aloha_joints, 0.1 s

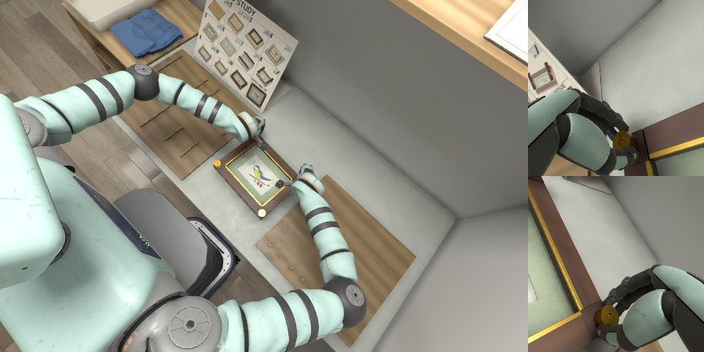R joints 59 52 -75 93 56 -52 66, 539 -172 53, -1 0 -100, 94 33 -1, 16, tips 11 25 104, 21 54 105, 5 55 105. L joints 70 27 -81 78 60 -88 121, 559 62 55, -1 1 -100, -96 -29 1, 17, tips 14 -24 104, 20 -54 105, 5 -55 105. Torso joints 300. Base. Camera 183 -228 871, 31 18 -93, 68 -73 8
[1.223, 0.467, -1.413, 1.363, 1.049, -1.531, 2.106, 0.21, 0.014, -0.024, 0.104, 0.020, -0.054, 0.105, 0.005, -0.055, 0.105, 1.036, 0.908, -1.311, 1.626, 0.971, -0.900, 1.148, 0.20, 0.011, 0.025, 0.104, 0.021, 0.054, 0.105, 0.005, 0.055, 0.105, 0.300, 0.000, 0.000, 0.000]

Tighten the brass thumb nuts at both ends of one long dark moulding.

[1.233, 0.591, -1.469, 1.445, 0.951, -1.139, 1.649, 0.02, 0.013, -0.037, 0.100, 0.019, -0.047, 0.103, 0.005, -0.049, 0.103, 0.990, 0.819, -1.234, 1.653, 0.892, -1.298, 1.682, 0.02, 0.014, 0.040, 0.099, 0.019, 0.046, 0.103, 0.005, 0.047, 0.102, 0.300, 0.000, 0.000, 0.000]
